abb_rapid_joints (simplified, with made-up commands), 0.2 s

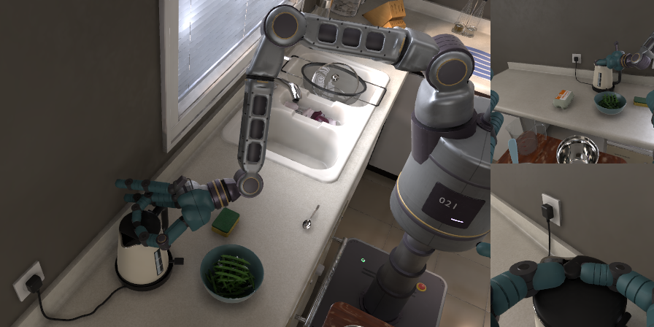R joints 66 61 27 100 -6 -64 55, 726 -796 231, 71 -65 -27, -68 -73 0, 16, tips 0 -23 206, 37 141 225, 0 21 209, -37 141 225. L joints 29 38 0 123 76 71 -80, 608 95 478, 36 -93 -7, -93 -36 -5, 202, tips 0 120 232, 37 -117 234, 0 -117 234, -37 -117 234. Torso joints 408. Camera 1375 -237 1342, -66 -26 -70, -45 89 10
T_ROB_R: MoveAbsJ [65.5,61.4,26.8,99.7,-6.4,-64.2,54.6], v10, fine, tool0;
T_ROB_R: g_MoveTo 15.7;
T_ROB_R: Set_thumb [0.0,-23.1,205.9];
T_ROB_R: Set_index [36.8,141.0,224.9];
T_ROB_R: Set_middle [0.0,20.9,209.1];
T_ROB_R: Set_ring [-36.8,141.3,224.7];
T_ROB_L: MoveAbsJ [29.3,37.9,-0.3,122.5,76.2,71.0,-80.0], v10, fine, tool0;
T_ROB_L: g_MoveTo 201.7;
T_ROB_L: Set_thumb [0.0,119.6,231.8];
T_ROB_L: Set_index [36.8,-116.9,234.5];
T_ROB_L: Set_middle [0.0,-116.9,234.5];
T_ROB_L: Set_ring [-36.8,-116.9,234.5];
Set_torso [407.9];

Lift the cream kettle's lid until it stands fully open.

T_ROB_R: MoveAbsJ [66.5,67.5,27.1,95.7,-15.7,-71.9,60.1], v150, fine, tool0;
T_ROB_R: g_MoveTo 0.7;
T_ROB_R: Set_thumb [0.0,-9.0,198.8];
T_ROB_R: Set_index [36.9,141.0,223.9];
T_ROB_R: Set_middle [0.0,-5.1,194.0];
T_ROB_R: Set_ring [-36.9,141.4,223.7];
T_ROB_L: MoveAbsJ [29.2,38.1,-0.2,122.3,76.3,71.0,-79.9], v10, fine, tool0;
